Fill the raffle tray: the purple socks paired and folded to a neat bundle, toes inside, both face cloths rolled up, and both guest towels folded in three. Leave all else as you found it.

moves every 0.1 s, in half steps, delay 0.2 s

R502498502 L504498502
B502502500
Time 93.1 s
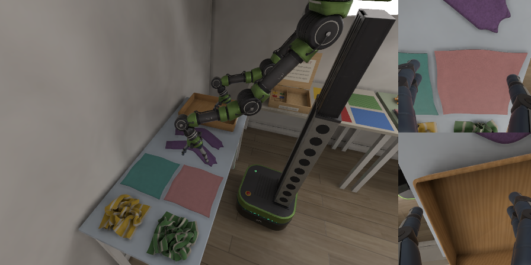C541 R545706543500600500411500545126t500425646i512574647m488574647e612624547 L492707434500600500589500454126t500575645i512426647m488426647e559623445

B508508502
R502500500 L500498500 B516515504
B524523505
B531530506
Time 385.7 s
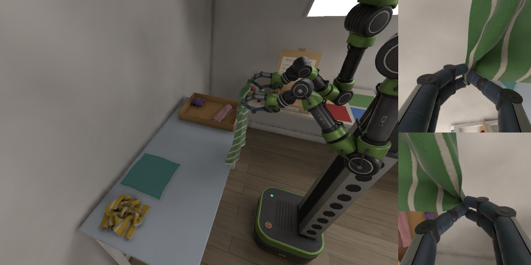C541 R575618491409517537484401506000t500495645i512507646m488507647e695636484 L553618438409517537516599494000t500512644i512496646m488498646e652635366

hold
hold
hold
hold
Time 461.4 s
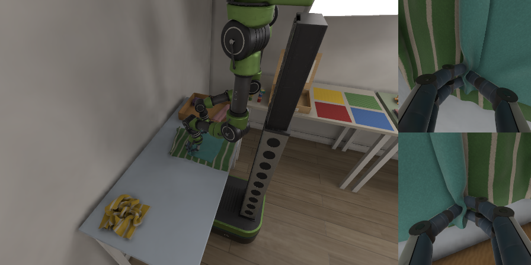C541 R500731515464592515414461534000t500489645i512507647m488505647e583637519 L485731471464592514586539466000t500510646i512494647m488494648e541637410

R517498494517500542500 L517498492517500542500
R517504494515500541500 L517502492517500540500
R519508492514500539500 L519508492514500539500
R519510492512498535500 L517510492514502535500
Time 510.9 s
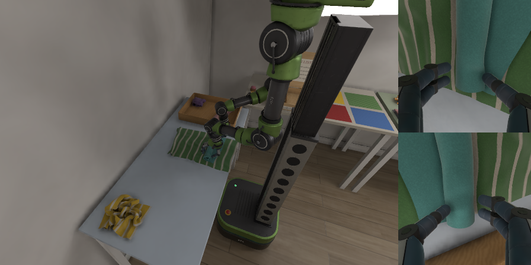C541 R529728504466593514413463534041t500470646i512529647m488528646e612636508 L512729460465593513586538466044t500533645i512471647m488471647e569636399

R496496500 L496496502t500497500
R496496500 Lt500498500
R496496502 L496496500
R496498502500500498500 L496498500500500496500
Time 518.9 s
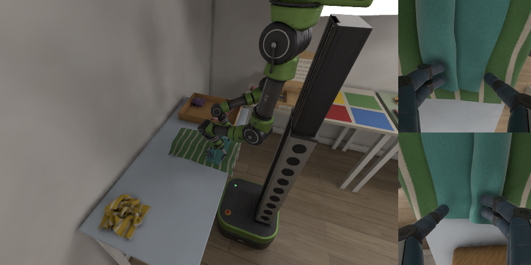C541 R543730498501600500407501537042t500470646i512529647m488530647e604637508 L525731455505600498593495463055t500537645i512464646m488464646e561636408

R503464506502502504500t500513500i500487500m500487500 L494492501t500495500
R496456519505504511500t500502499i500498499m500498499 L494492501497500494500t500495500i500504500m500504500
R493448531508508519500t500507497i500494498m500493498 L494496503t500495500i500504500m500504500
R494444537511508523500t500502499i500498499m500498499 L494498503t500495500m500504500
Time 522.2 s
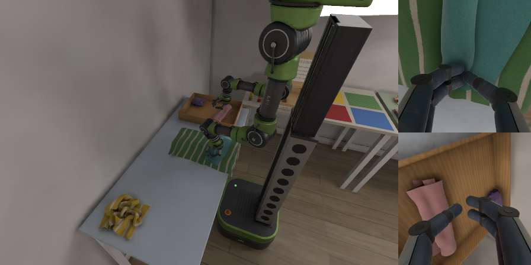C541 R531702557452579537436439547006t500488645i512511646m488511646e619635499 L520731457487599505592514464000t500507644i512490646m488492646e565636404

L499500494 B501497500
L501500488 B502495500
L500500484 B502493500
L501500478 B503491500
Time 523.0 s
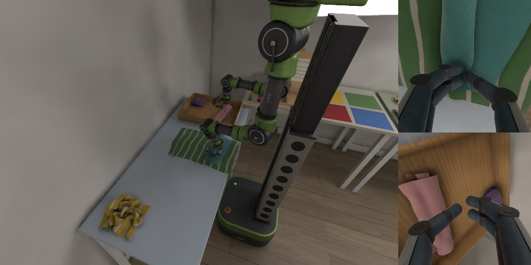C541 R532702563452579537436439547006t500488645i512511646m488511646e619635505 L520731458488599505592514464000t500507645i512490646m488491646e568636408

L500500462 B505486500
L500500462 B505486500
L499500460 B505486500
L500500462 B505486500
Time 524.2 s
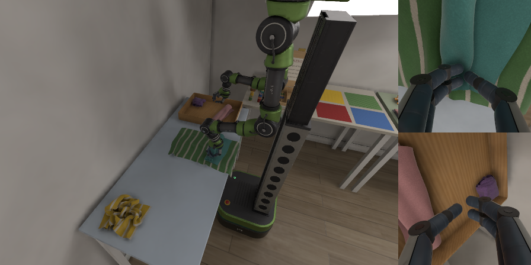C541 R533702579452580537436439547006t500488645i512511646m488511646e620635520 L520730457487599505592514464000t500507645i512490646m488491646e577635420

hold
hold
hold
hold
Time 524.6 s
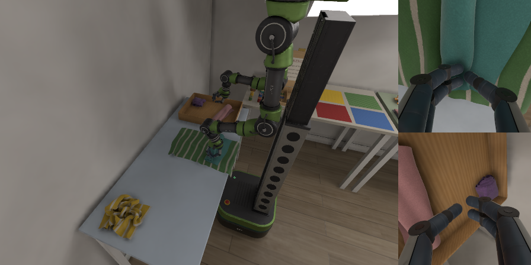C541 R533702579452579537436439547006t500488645i512511646m488511646e620635521 L520730457487599505592514464000t500507645i512490646m488491646e577635420

R486500518
R468500538500500502500
R445500565
R431502582502500504500
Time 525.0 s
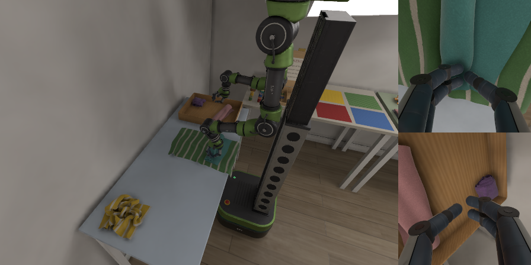C541 R530702581452579537436439547006t500488645i512511646m488511646e618636522 L520730457487599505592514464000t500507645i512490646m488491646e577635420

R424504591
R424506591502500504500
R431506584502500504500
R438508577502500504500
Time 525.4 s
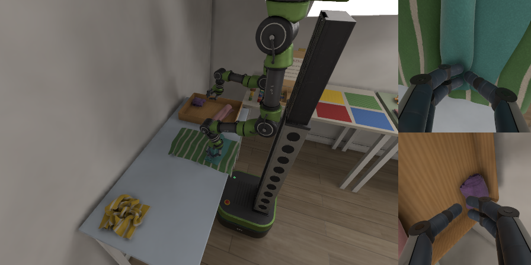C541 R518703596450578538437437547006t500488645i512511646m488511646e603636532 L520731457487599505592514464000t500507645i512490646m488491646e577635420

R447512568
R453516562
R458524555
R462532551
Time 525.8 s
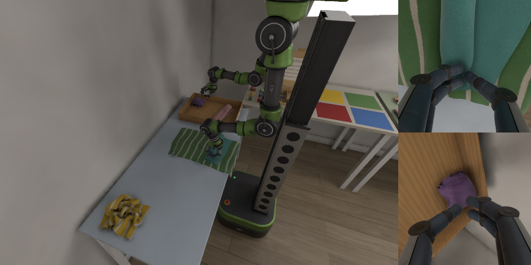C541 R508705609449577538438436546006t500488645i512511646m488511646e591634542 L520730457487599505592514464000t500507645i512490646m488491646e577635420

R467542546
R471546542500500502500
R479542531
R486534520
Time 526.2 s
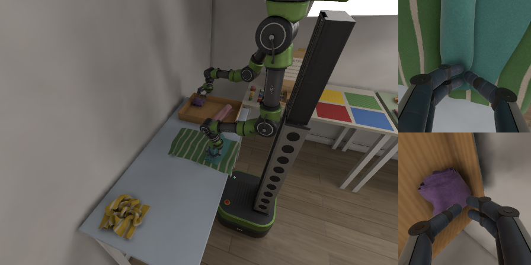C541 R501712617449577538438436546006t500488645i512511646m488511646e582631551 L520730457487599505592514464000t500507645i512490646m488491646e577635420

R495520511
hold
hold
hold
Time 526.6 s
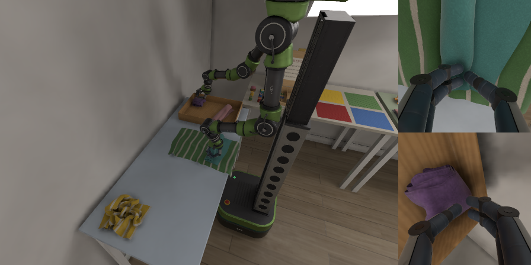C541 R500717620448576538439436546006t500488645i512511646m488511646e578628555 L520730457487599505592514464000t500507645i512490646m488491646e577635420

hold
R500500498
R500504498500500498500
R498506500500498498500
R498508500500498498500
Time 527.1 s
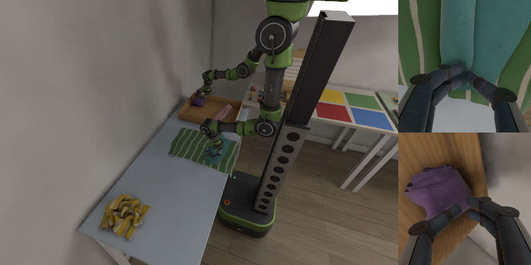C541 R500718620448577538439436546006t500488645i512511646m488511646e577628555 L520730457487599505592514464000t500507645i512490646m488491646e577635420

R498510500498498498500
R500512498498498496500
R500512498498496496500
R498512500
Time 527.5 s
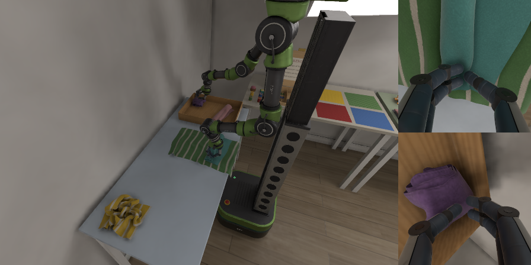C541 R499720620449578537437437546006t500488645i512511646m488511646e575627557 L520730457487599505592514464000t500507645i512490646m488491646e577635420

R498512500500498498500
R498512500498498496500
R498512500
R498512500498496496500
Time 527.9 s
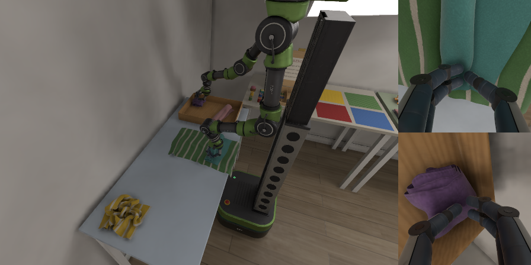C541 R499722621450579535435439545006t500488645i512511646m488511646e572625559 L520730457487599505592514464000t500507645i512490646m488491646e577635420

R500512500
R498510500
R500510498500498498500
R498506498500498498500
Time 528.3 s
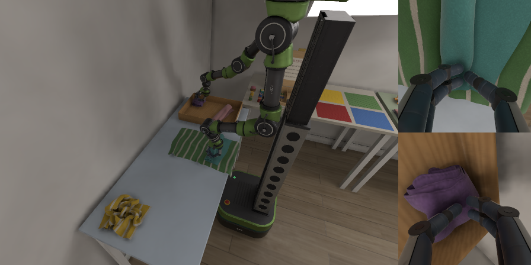C541 R498724621451580534434440545006t500488645i512511646m488511646e569622562 L520730457487599505592514464000t500507645i512490646m488491646e577635420

hold
hold
hold
hold
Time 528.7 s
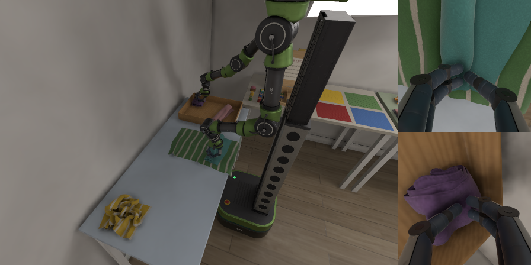C541 R498726621451581533433441544006t500488645i512511646m488511646e567621564 L520730457487599505592514464000t500507645i512490646m488491646e577635420

R501500494
R499500488
R496500480
R493498475500498500500
R491498471
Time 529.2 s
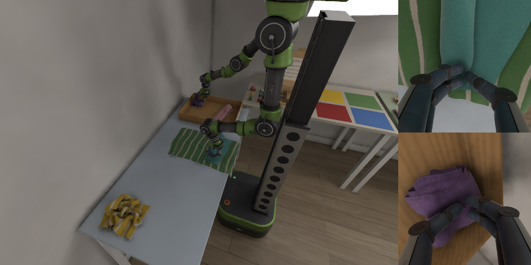C541 R497726619451581533433441544006t500488645i512511646m488511646e567621563 L520730457487599505592514464000t500507645i512490646m488491646e577635420

R491498471
R491498471
R491498471498498500500
R490500469
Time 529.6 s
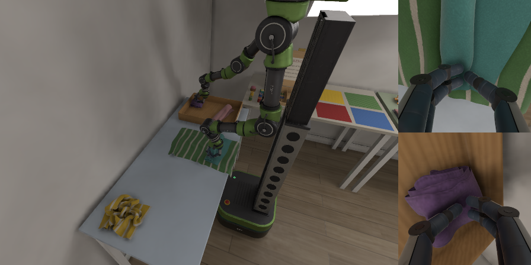C541 R495726615451581533432441544006t500488645i512511646m488511646e568623560 L520730457487599505592514464000t500507645i512490646m488491646e577635420

R491498471
R491500471
R491498471
R491498471500498500500
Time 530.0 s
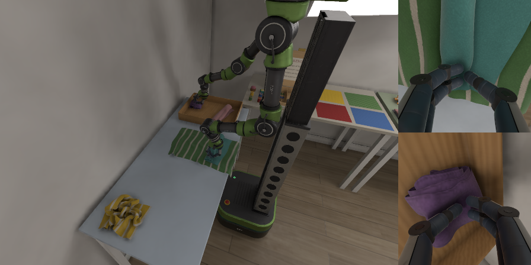C541 R494726610451581532432442544006t500488645i512511646m488511646e568624557 L520730457487599505592514464000t500507645i512490646m488491646e577635420

R491498471t500499500
R490500469
R491500471
R491498471500498500500t500499501
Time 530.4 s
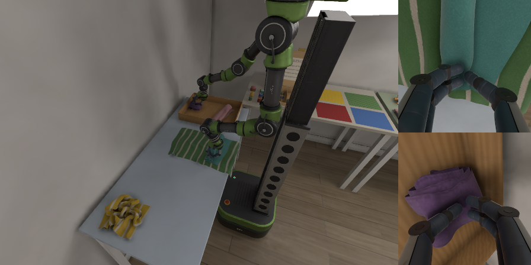C541 R492726605451581531431442543006t500488645i512511646m488511646e568625555 L520730457487599505592514464000t500507645i512490646m488491646e577635420

R491498471
R493498475
R496500480
R497498488t500499500
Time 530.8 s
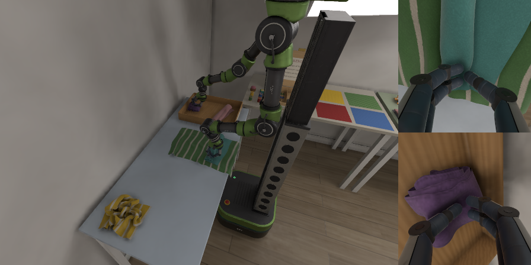C541 R490726601451581531431442543006t500488646i512511646m488511646e569625552 L520730457487599505592514464000t500507645i512490646m488491646e577635420

hold
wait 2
R502494498
R502488498500500502500
R502480498
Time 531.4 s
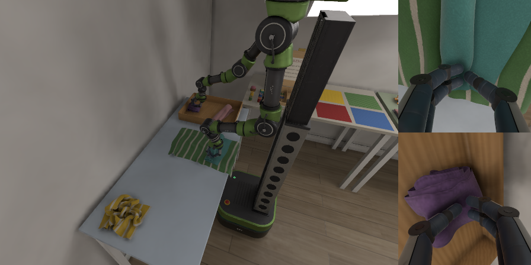C541 R489726599451581531431442543006t500488646i512511646m488511646e569626552 L520730457487599505592514464000t500507645i512490646m488491646e577635420

R504472498
R504464500
R504460498t500501500
R507458493500498500500
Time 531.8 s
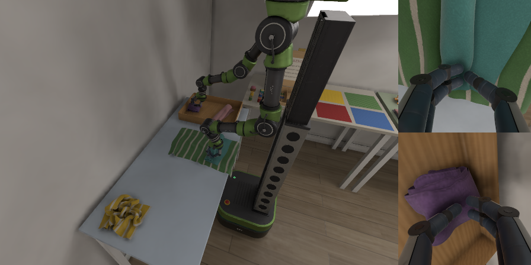C541 R489722599450581531431441543007t500487646i512511646m488511646e572628550 L520730457487599505592514464000t500507645i512490646m488491646e577635420

R509454487500496498500
R515452474
R520448463498496496500
R524454459498496496500
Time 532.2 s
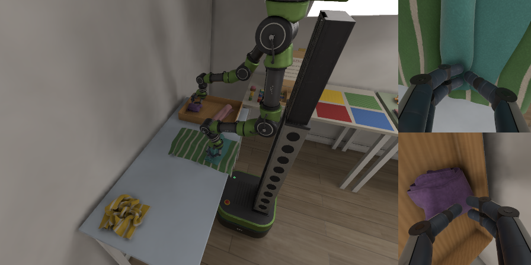C541 R490715598450581530430442542006t500488646i512511646m488511646e577630547 L520730457487599505592514464000t500507645i512490646m488491646e577635420

R520462463498496498500
R511476475
hold
hold
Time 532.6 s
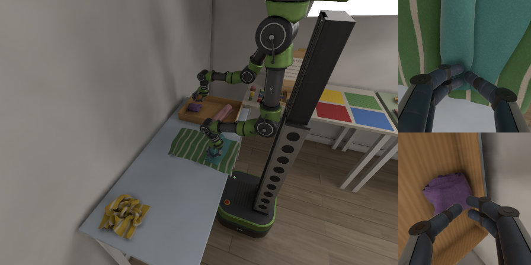C541 R494708591451583528428444541006t500488646i512511646m488511646e583633542 L520730457487599505592514464000t500507645i512490646m488491646e577635420

hold
hold
R510498483500498496500t500491500i500509500m500508500 L502498500503500508500t500502500i500498500m500498500
R516498466497498494500t500483500i500517500m500516500 L500496500506500517500t500510501i500492501m500491501
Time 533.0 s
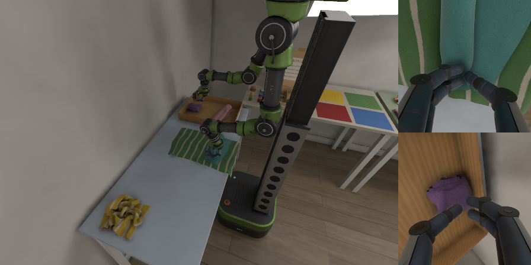C541 R494707591451583528428444541006t500488646i512511646m488511646e583633542 L520731457488599505592514464000t500507645i512490646m488491646e577635420

R521498455497498492500t500484500i500516500m500516500 L500494500509500523500t500519501i500485501m500483501
R522496449497498492500 L500494500511500525500t500519500i500484500m500483500
R527496435495496491500 L500494500511500527500m500487500
R533496420492496487500 L498494500511500525500m500494500
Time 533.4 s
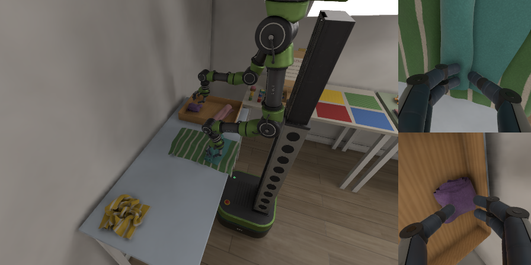C541 R496707585453585526426447541036t500473646i512525646m488526647e585634540 L519730457478597508590523464023t500520646i512480647m488480647e582634416

R536496409492496487500 L496494500508500519500
R539498405492496485500 L496496500
R539498405492496485500 L496496500
R539496405492494485500 L494496503
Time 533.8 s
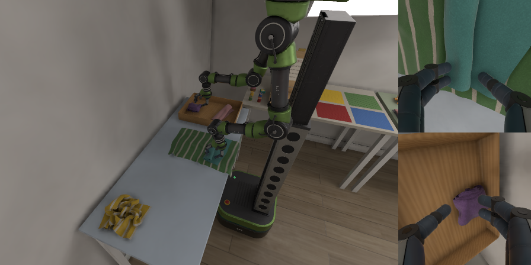C541 R502707572459589522422453541041t500470646i512528646m488529647e591635535 L519729457466593514587537466040t500529645i512472646m488472647e587633412

R539496403492494485500 L494496503
R539496403492496485500 L494496503
R541498403492496485500 L494496503
R541496405492496485500 L494496503
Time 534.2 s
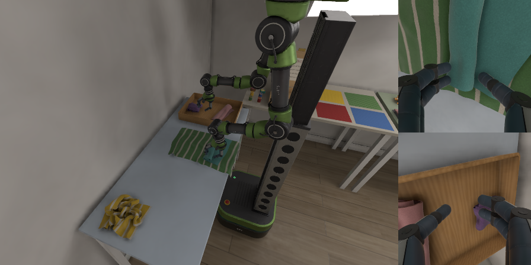C541 R508706555467593517417463541041t500470646i512528646m488529647e595636532 L517728458465593514586538466040t500529645i512472646m488472647e586633413

R541496405492494485500 L496496502
R541498405490496485500 L496498502498500498500
R539502405490496487500 L496502502494500487500
R540508407493496489500 L494504503489500475500
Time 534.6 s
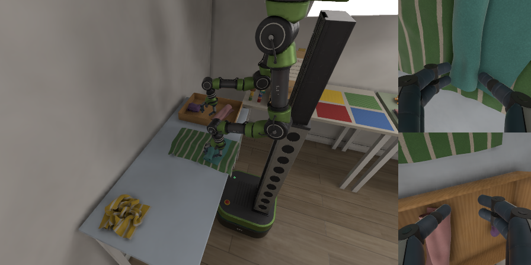C541 R515706539475596513413472540041t500470646i512528646m488529647e599636530 L516728458465593514586538466040t500529645i512472646m488472647e585633414

R540522411492496485500 L492506503486500465500
R540534413492496481500 L492508503486500461500
R541540415492496481500 L494508503486500461500
R541544417492496481500 L494508503486500461500
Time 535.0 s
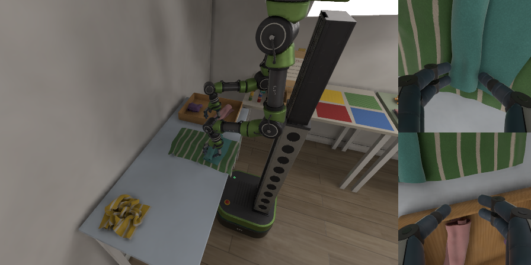C541 R522708522483598508410481539041t500470646i512528646m488529647e600636529 L515729459479597508591523464040t500529645i512472646m488472647e576636420

R541544417492496483500 L496508502486500463500
R539542421492496483500 L496508502486500465500
R528528444 L498504500491500477500
R517514470 L500502500
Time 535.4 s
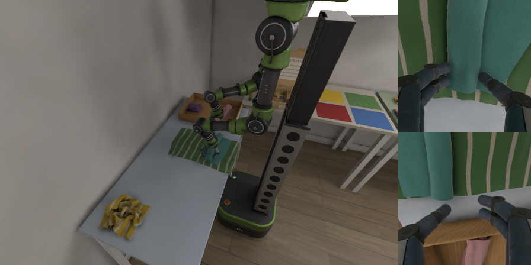C541 R528716508494600504408493537041t500470646i512528646m488529647e597636528 L515731459501600500593499463040t500529645i512472646m488472647e563636428

L504500500498500496500m500499499
R504500498498500500500
hold
hold
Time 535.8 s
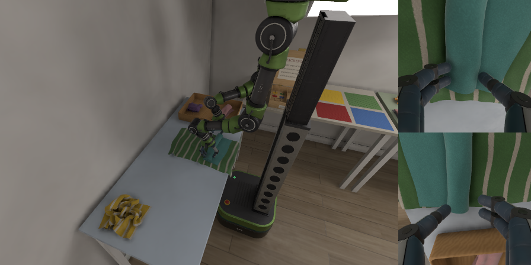C541 R531719502497600502407497537041t500470646i512528646m488529647e596636527 L515731459509600497593491463040t500529645i512472646m488472647e560636430

R500506500498500498500 L500500500
R500514500498500496500
R500524500495500493500
R502530500495500491500
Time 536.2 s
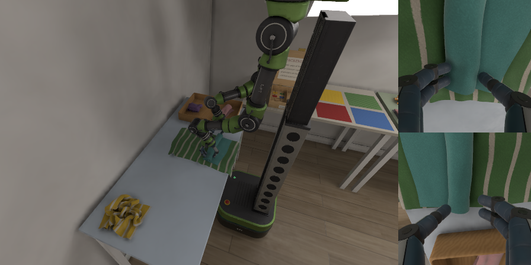C541 R531719503498600501407498537041t500470646i512528646m488529647e595636527 L515731459509600497593491463040t500529645i512472646m488471646e560636430

R502534500495500489500 Lm500500501
R502532500495500491500
R502530500497500492500
R504528500497500494500 Lm500501500
